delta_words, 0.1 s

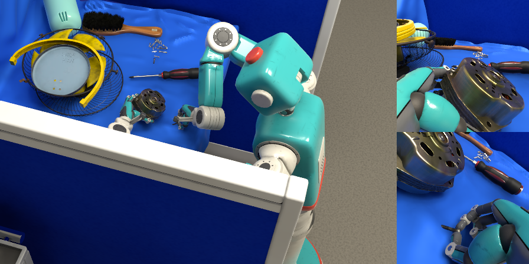R 9 1456 1076, -44 90 -4, -9 0 100, 0, tips 12 22 72, 13 35 73, 4 29 44, -7 28 39, -14 27 36. L -84 1417 1092, 69 54 49, 50 14 -86, 63, tips 10 12 79, 14 -75 79, 3 -75 81, -9 -73 79, -19 -67 69. Camera 1457, 4 81 58, 100 -4 0

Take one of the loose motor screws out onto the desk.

R right 0 open 1t500501500i500499500m500500501r500500500l500500500 L right 0 tipaway 0 close 1t499496501i498505502m500506501r502504501l500500500
